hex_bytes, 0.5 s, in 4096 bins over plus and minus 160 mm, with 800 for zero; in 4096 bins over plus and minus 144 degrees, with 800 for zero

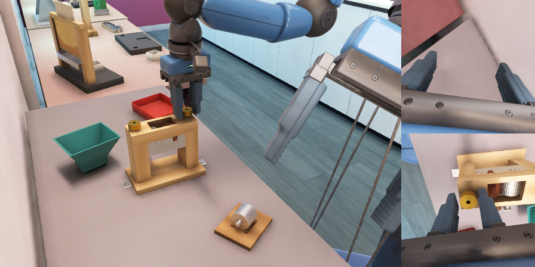R -34 346 685, 0 100 0, -85 0 -52, 34. L 107 183 229, -50 81 -30, -85 -40 34, 94. Base. Camera 504, 0 51 86, 100 1 0

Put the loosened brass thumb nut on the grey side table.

7FF80A807802800B55A3F800800800800800800000800800800
